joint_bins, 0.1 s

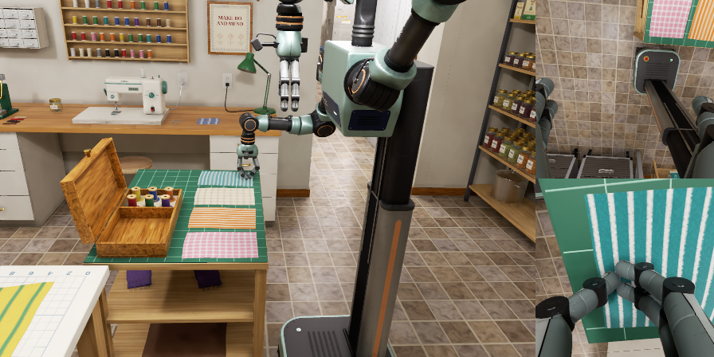R joints -9 32 108 31 -95 13, 375 -372 877, 2 0 -100, 100 -6 2, 0, tips 0 -13 145, 12 -1 146, -12 -1 146. L joints 19 147 126 -32 79 -71, 314 327 1371, 0 0 -100, 0 -100 0, 126, tips 0 75 145, 12 -74 147, -12 -74 147. Torso joints 829. Base. Camera 438 1290 1582, -9 -91 -40, -100 8 3

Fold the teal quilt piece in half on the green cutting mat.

128 128 128 128 128 128 0 128 129 128 128 128 128 128 128 128 128 128 128 128 128 128 255 128 128 128 128 128 128 128 128 128 128 128 128 128
